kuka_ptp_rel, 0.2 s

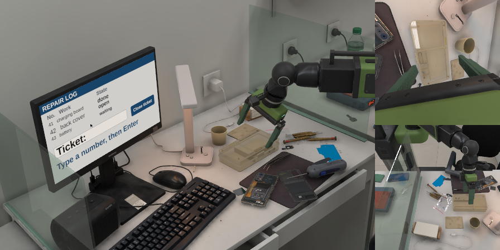R joints 51 71 -14 -70 123, 430 -566 85, 4 -41 -91, 14 -90 41, 110. Torso joints 579. Camera 1571 524 1010, -54 -68 -49, -76 65 -5

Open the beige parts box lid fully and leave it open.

SET_torso({t1 -18.0})
